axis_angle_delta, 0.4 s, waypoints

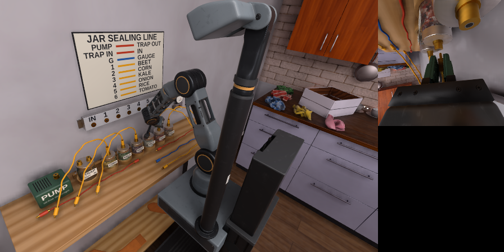R 520 -108 144, 35 -62 -71, 87 50 0, 13. Base. Camera -214 551 757, 51 -68 -53, -76 -65 10

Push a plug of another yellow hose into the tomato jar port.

position: -0.1 -0.2 -0.2; gripper: 0.0
base: 0.0 0.0 0.0
